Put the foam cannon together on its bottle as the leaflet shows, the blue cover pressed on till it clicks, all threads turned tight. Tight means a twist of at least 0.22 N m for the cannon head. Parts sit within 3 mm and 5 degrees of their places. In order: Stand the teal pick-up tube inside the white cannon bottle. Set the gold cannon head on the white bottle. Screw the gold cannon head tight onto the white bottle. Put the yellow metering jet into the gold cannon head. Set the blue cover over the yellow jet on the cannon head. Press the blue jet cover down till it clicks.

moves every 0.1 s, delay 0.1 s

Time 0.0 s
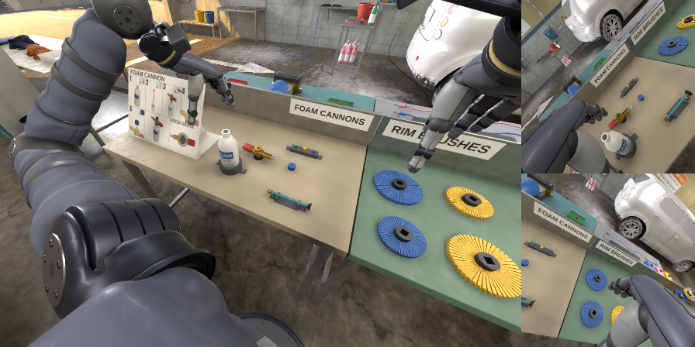C546 R559543307500600500567500574096t515488623i521606624m504606625r487607622l472604602e601506233 L469558359500600500433500426096t515512623i521394624m504394625r487393622l472396602e395561322 E542546

hold
B501500503
B503500512
B507500525
B510500537
L499501501 B513501547
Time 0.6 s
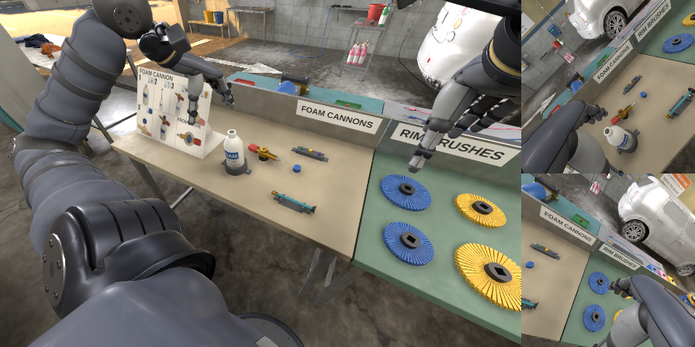C546 R559543307500600500567500574096t515488623i521606624m504606625r487607622l472604602e601506231 L469558359500600500433500426096t515512623i521394624m504394625r487393622l472396602e396561323 E542546

R499500502 B516501556
L498500500 B518501563
B519501569
R499500500 B520501573
B521502575
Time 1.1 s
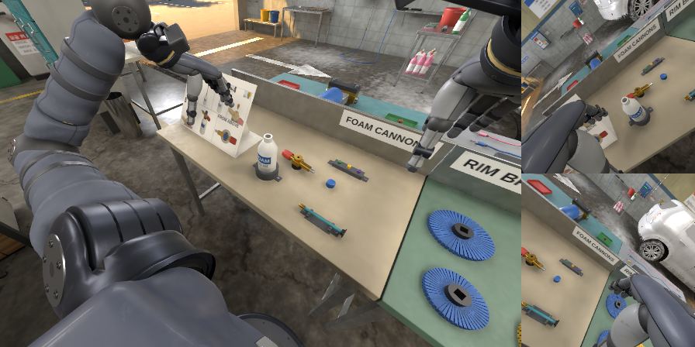C546 R559543307500600500567500574096t515488623i521606624m504606625r487607622l472604602e600506229 L469558359500600500433500426096t515512623i521394624m504394625r487393622l472396602e397562324 E542546

B521502575
B520502572
B519501567
B517501562
B515501555
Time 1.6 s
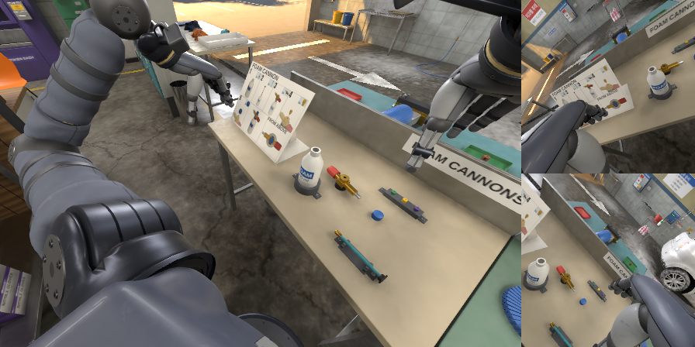C546 R559543307500600500567500574096t515488623i521606624m504606625r487607622l472604602e601506230 L469558359500600500433500426096t515512623i521394624m504394625r487393622l472396602e396562323 E542546

B513501546
R500500499 B510501535
R501500499 L501499499 B507501524
L502499499 B503500512
R502499498
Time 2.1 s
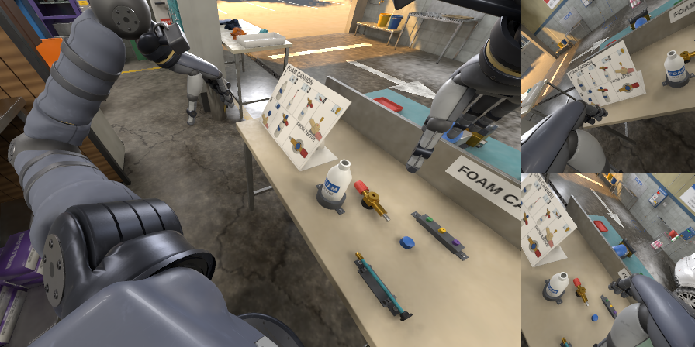C546 R559543307500600500567500574096t515488623i521606624m504606625r487607622l472604602e601506232 L469558358500600500433500426096t515512623i521394624m504394625r487393622l472396602e395562322 E542546

hold
R500500498
hold
hold
hold
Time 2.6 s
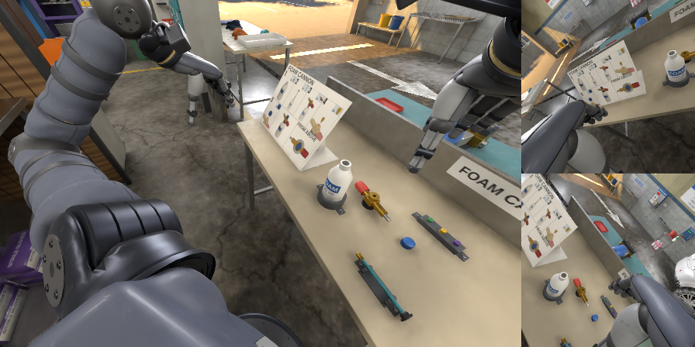C546 R559543307500600500567500574096t515488623i521606624m504606625r487607622l472604602e601506233 L469558359500600500433500426096t515512623i521394624m504394625r487393622l472396602e395561322 E542546

hold
E497500
E479499
E448497
E416496
E394495
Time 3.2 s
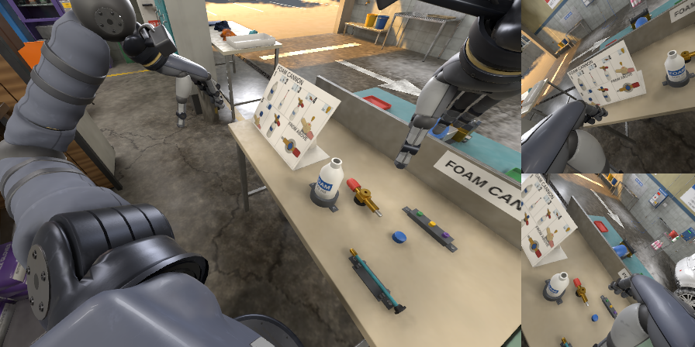C546 R553543312500600500560500580096t515488623i521606624m504606625r487607622l472604602e601506241 L459558356500600500439500420096t515512623i521394624m504394625r487393622l472396602e388561313 E537546

E390494
E405495
E437497
hold
hold
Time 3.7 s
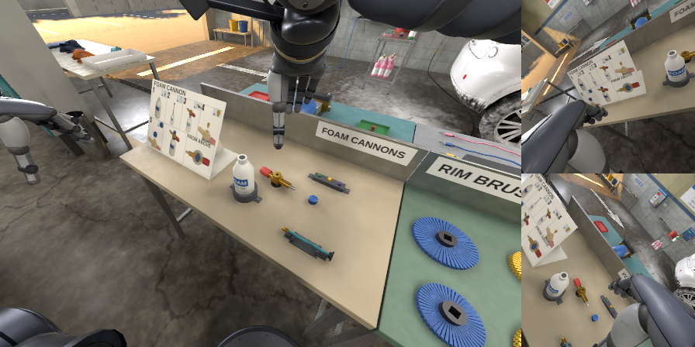C544 R503544328500600500511500599096t515488623i521606624m504606625r487607622l472604602e581507292 L400559317500600500489500401096t515512623i521394624m504394625r487393622l472396602e361562244 E506545

hold
hold
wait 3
Ri499500500m500496500
Ri497500500m500476497r500484501l500495502
Ri496500500m501449480r500456492l502471507
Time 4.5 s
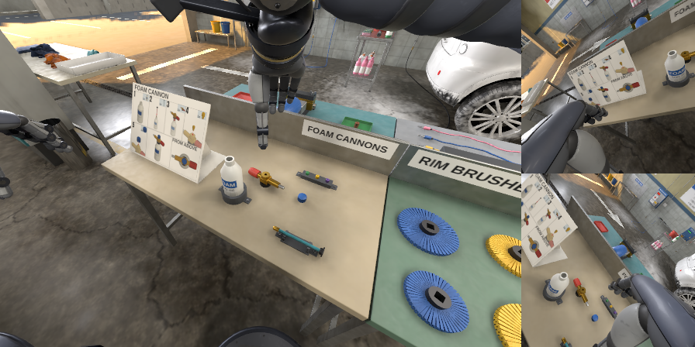C544 R501544328500600500508500600096t515488623i521606624m504604625r487606622l472604602e579507294 L398559315500600500492500400096t515512623i521394624m504394625r487393622l472396602e361562240 E505545

Ri495500500m502445456r502438465l506442491
Rm502465456r503452448l507441463
Rm501488473r502478457l505467455
Rm501497492l501493466
Rm500499495r500500495l500500489
